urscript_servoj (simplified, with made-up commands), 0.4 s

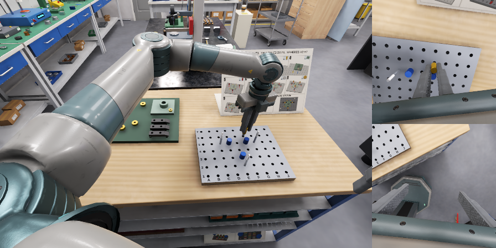R joints 103 55 -84 129 -73 98 -105, 453 -262 223, 0 0 -100, 0 -100 0, 128. L joints 92 22 -98 87 -88 83 -66, 657 77 73, 0 0 -100, 75 -66 0, 14. Torso joints 716. Base. Head 31 45. Camera 126 41 573, 60 36 -71, 51 -86 0
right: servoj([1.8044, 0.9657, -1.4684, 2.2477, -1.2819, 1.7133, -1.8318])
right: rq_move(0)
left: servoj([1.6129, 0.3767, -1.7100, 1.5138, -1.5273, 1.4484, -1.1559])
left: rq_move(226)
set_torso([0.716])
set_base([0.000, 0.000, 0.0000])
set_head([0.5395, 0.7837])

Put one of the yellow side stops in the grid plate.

left: servoj([1.6016, 0.3745, -1.7146, 1.5089, -1.5366, 1.4393, -1.1577])
left: rq_move(254)
set_base([0.000, 0.000, -0.0003])
